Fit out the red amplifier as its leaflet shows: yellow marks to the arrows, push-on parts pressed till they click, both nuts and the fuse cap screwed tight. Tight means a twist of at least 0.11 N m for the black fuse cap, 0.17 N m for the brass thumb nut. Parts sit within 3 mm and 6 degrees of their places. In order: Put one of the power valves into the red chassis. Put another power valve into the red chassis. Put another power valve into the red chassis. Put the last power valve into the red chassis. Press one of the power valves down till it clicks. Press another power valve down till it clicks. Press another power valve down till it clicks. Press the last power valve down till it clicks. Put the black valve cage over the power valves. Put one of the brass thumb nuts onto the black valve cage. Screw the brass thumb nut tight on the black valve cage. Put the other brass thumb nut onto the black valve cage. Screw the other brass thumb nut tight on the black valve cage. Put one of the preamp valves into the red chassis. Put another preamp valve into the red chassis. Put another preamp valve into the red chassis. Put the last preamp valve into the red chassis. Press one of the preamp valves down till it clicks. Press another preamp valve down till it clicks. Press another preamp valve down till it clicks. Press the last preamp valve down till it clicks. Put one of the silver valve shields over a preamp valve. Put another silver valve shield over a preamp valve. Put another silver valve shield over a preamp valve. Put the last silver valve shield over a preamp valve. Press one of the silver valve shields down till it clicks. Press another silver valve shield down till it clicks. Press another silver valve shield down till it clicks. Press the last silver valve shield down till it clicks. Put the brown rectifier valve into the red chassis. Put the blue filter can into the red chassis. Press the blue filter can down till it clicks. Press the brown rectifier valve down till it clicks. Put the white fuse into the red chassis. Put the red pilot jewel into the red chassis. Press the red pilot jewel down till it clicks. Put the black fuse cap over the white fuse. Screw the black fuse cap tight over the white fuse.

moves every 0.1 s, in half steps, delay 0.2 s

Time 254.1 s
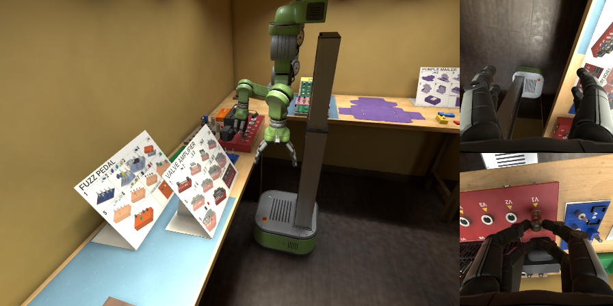C531 R506648561489599505463500407016t519485647i518516646m482507643r482493643e564607613 L537627450500600500402500518126t518574647i518426647m482426647r482574647e552586523

R501500502t500498500i500502500m500503500r500497500
Rt500497500i500503500m500503500r500497500
Rm500505501r500495501
Ri500501500m500508502r500493502
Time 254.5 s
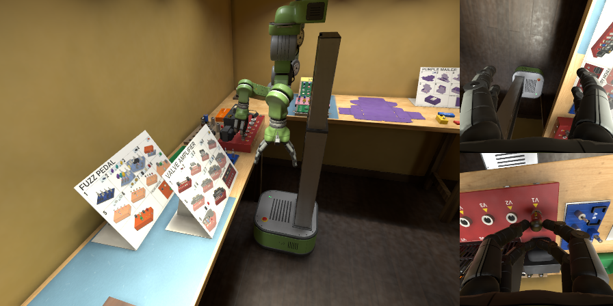C531 R506648561489599505463500407020t519482647i518518647m482508643r482491643e564607613 L537627450500600500402500518126t518574647i518426647m482426647r482574647e552586523

Rm500508503r500492503
Rm500507503r500493503
hold
Rm500503501r500497501
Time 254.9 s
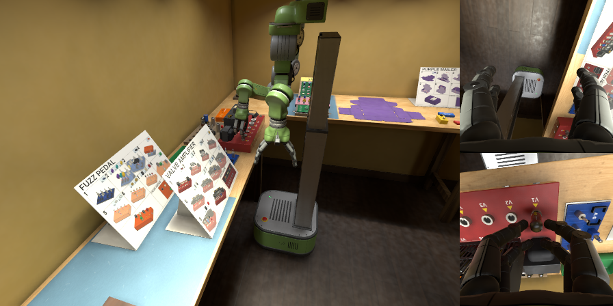C531 R506649561489599505463500407025t519480647i518520647m482514644r482486644e564607613 L537627450500600500402500518126t518574647i518426647m482426647r482574647e552586523

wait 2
Rt500506500i500495500m500495500r500505500
Rr500505500
Ri500495500m500495500r500505500
Rt500502499i500496499m500497499r500503499
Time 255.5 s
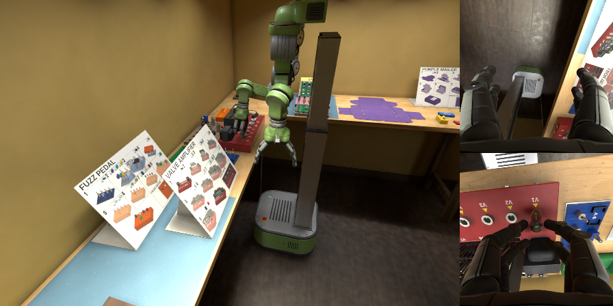C531 R506649561489599505463500407023t519481647i518519647m482519647r482481647e564607613 L537627450500600500402500518126t518574647i518426647m482426647r482574647e552586523

Rt500505497i500491496m500493497r500507497
Rt500509496i500486494m500489495r500511495
hold
Rt500510496m500493497r500507497
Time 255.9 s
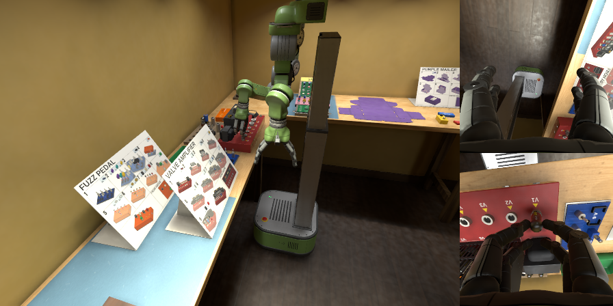C531 R506649561489599505463500407017t519484647i518517647m482513646r482486646e564607613 L537627450500600500402500518126t518574647i518426647m482426647r482574647e552586523

Rm500496499
Rr500503499
hold
R502498503500510500500
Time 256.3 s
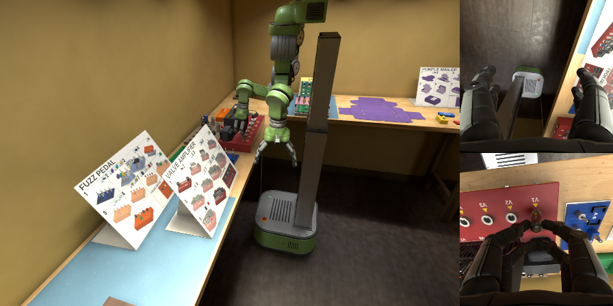C531 R506649561489599505463500407015t519485646i518516646m482506643r482493643e564607613 L537627450500600500402500518126t518574647i518426647m482426647r482574647e552586523

R503498505500526500500
R503500505500530500500
hold
hold
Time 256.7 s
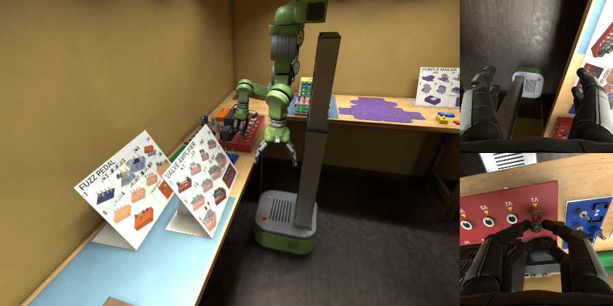C531 R506648562489599506456500410015t519485646i518516646m482506643r482493643e564607613 L537627450500600500402500518126t518574647i518426647m482426647r482574647e552586523

hold
Rt500505498i500493498m500498499r500502499
Rt500501500i500499500m500499500r500501500
Rt500499500i500501500m500501500r500499500
Rt500498500i500501500m500502500r500498500
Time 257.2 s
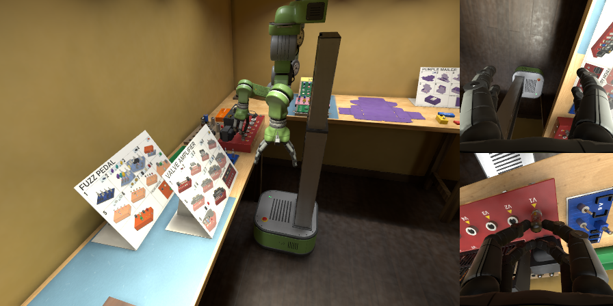C531 R506649562490599506449500414016t519484646i518516646m482506643r482493643e564607613 L537627450500600500402500518126t518574647i518426647m482426647r482574647e552586523

Rt500498500i500502500m500503500r500497500
Rt500497500i500503500m500503500r500497500
Rm500503500r500497500
Rt500499500i500501500m500507502r500494502
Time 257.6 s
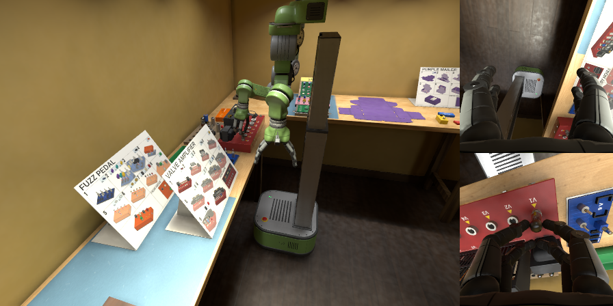C531 R506649562490599506449500414020t519482646i518518647m482508643r482491643e564607613 L537627450500600500402500518126t518574647i518426647m482426647r482574647e552586523

Rt500499500m500508502r500493502
Rm500508503r500493503
Rm500506502r500495502
Rr500496501
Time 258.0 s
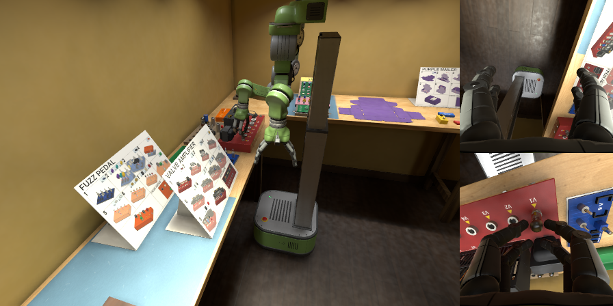C531 R506649562490599506449500414024t519480647i518520647m482515645r482485645e564607613 L537627450500600500402500518126t518574647i518426647m482426647r482574647e552586523

Ri500501500
hold
Rm500501500
R503490501
R503476501
R499456506500504500500
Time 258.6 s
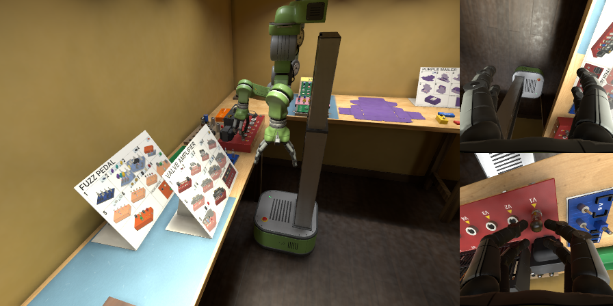C531 R506649562490599506449500414025t519480647i518521647m482520647r482480646e564607613 L537627450500600500402500518126t518574647i518426647m482426647r482574647e552586523

R492436510503512501500
R481424522506518498500
R466420536509522496500
R449428557508512495500
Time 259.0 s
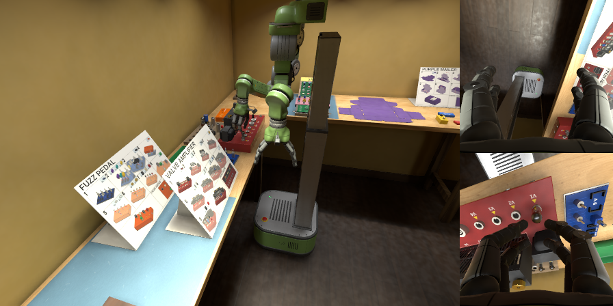C531 R506640563490599507446501416025t519480647i518521647m482520647r482480646e562603612 L537627450500600500402500518126t518574647i518426647m482426647r482574647e552586523

R433446577503494491500
R421470589498478489500
R415494593494472490500
R415518593493474493500
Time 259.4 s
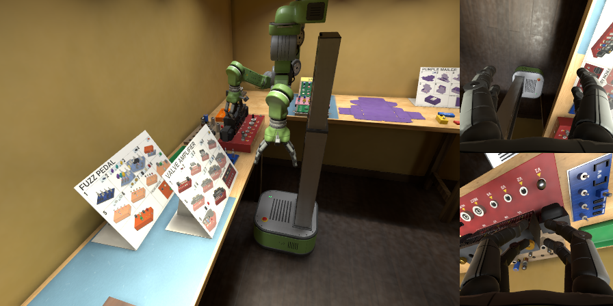C531 R498627571494599513439506421025t519480647i518521647m482520647r482480646e555589612 L537627450500600500402500518126t518574647i518426647m482426647r482574647e552586523

R417536589493478497500
R421548584493484500500
R424558582494486502500
R426562581494488502500
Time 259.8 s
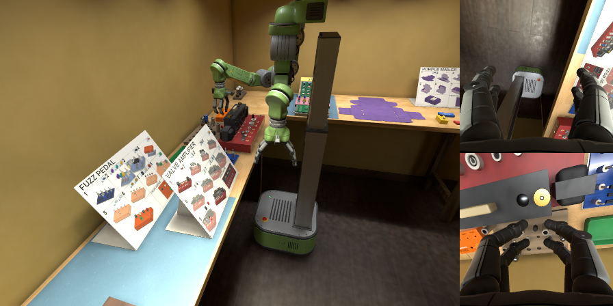C531 R480627590499600508455506411025t519480647i518521647m482520647r482480646e545589618 L537627450500600500402500518126t518574647i518426647m482426647r482574647e552586523

R427564578494490502500
R431564573494490502500
R442562561497492502500
R459552543498494501500
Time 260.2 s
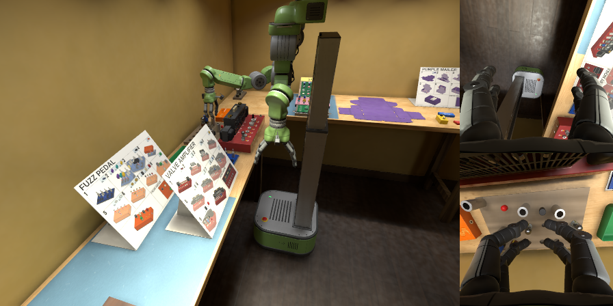C531 R463640607500600503465503407025t519480647i518521647m482520647r482480646e535593625 L537627450500600500402500518126t518574647i518426647m482426647r482574647e552586522

R477542524
R492528510
R501514502499500503500
R503504501
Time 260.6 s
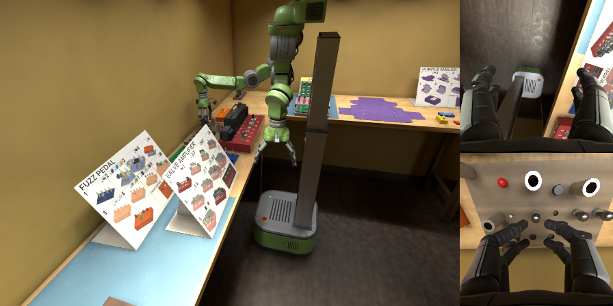C531 R452652619502600500470501405025t519480647i518521647m482520647r482480646e527592629 L537627450500600500402500518126t518574647i518426647m482426647r482574647e552586522

hold
hold
R501498502
hold
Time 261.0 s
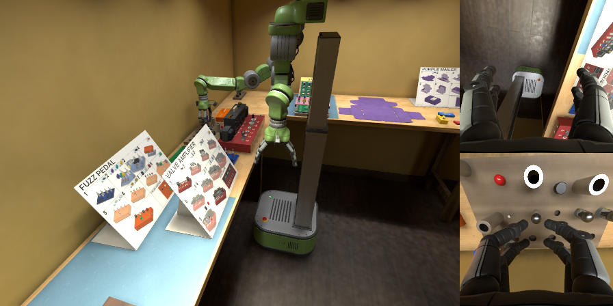C531 R451655620500600500470500405025t519480647i518521647m482520647r482480646e527593630 L537627450500600500402500518126t518574647i518426647m482426647r482574647e552586522

hold
hold
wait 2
R503498501
Re502462499
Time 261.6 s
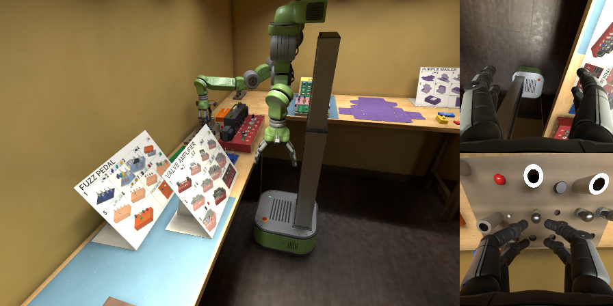C531 R451655620500600500470500405025t519480647i518521647m482520647r482480646e527593630 L537627450500600500402500518126t518574647i518426647m482426647r482574647e552586522

Re502462499
Re502462499
Re502462499
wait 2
R504508502
R506516501
R504522502
R503522501
R503524501
